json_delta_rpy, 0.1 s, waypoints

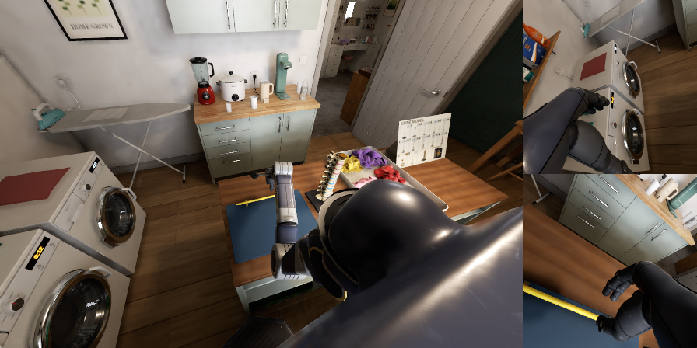R 507 -460 974, 0 0 -100, 86 -52 0, 30, tips 14 24 125, 23 69 126, 6 69 125, -10 40 66, -21 39 60. L 494 348 1363, 0 0 -100, -100 0 0, 96, tips 15 12 123, 21 -106 124, 4 -106 125, -13 -107 122, -28 -104 102. Base. Head -40 45. Camera 94 -52 1626, 54 -46 -70, -64 -76 0

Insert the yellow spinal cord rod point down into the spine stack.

{"right": {"position": {"x": 11.3, "y": 18.1, "z": -34.1}, "rotation": {"roll": 0.2, "pitch": -0.1, "yaw": 5.9}, "grip": 0.29, "thumb": {"thumb_x": 1.0, "thumb_y": 3.5, "thumb_z": -0.5}, "index": {"index_x": 0.0, "index_y": -2.5, "index_z": -0.5}, "middle": {"middle_x": 0.0, "middle_y": -0.7, "middle_z": -0.1}, "ring": {"ring_x": -0.1, "ring_y": 0.0, "ring_z": -0.9}, "little": {"little_x": 0.2, "little_y": 0.0, "little_z": 0.1}}, "left": {"position": {"x": -0.5, "y": -0.2, "z": 0.3}, "rotation": {"roll": 0.0, "pitch": -0.1, "yaw": 0.0}}, "head": {"pan": 0.1, "tilt": 0.0}}
